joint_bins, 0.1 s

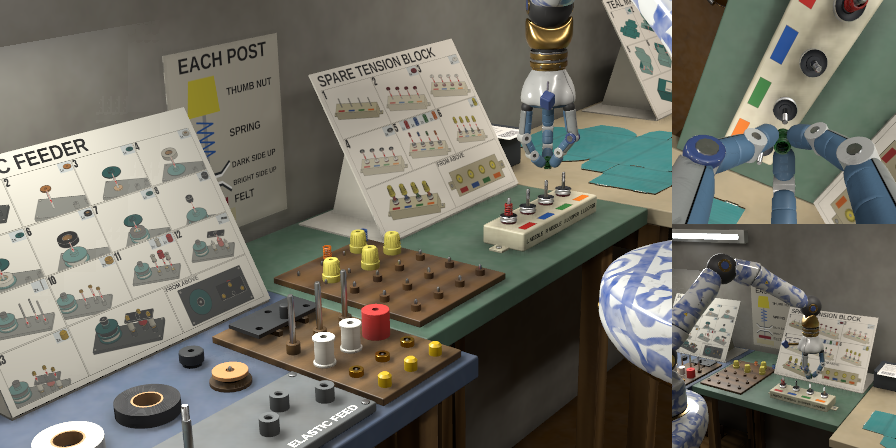R joints 24 43 -33 87 25 58 -49, 420 -374 112, -1 0 -100, 97 -26 -1, 9, tips 0 -14 147, 10 6 147, -10 6 146. Torso joints 520. Base. Camera -34 1266 582, 44 -84 -32, -89 -45 -4

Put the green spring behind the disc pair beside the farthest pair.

128 128 128 128 128 127 128 0 128 128 128 128 128 128 128 128 128 128 128 128 128
